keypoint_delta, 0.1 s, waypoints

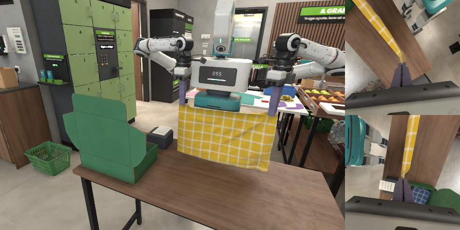R 52 264 844, 1 100 0, -33 1 -95, 2. L 401 252 692, 1 100 0, 76 0 65, 3. Base. Camera 558, 1 36 93, 100 -2 0

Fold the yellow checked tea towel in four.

R499487499498500497501500506 L502491498502500506500500495 B500500500
